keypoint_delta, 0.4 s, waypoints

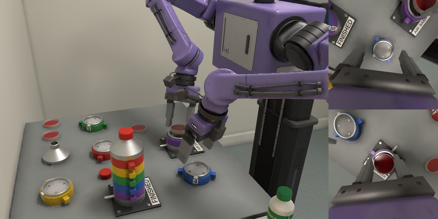R 45 446 823, -12 95 -29, -92 0 39, 53. L 85 443 677, -21 95 23, 74 0 67, 88. Base. Camera 1331, 0 43 90, 100 0 0

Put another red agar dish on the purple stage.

R500500500495501502503501498 L509528487517500495500500516 B500500500
